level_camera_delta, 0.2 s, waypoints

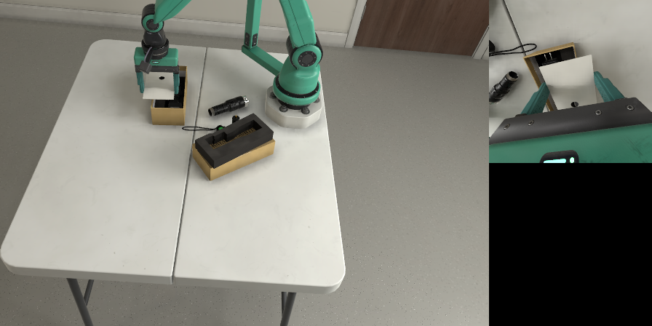R -179 833 999, 0 100 0, -100 0 -4, 84. Camera 920, 6 75 66, 100 -7 0

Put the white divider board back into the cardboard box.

R505501498500500500496
